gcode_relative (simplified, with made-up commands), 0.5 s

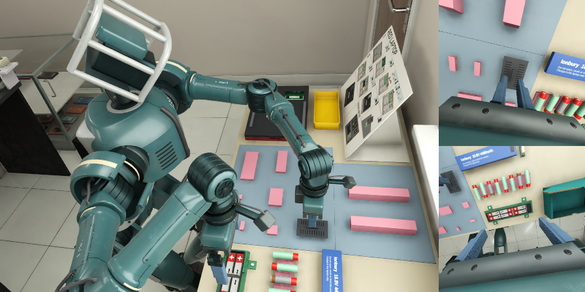R 351 -325 254, -1 0 -100, 0 -100 0, 110. L 507 -83 53, -1 1 -100, -1 -100 -1, 20. Base. Camera 507 -690 866, -26 71 -66, 97 21 -15

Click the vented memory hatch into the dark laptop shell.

T2 G91 G1 X0.5 Y-2.3 Z-8.9 A0.0 B0.0 C0.3 S20.4
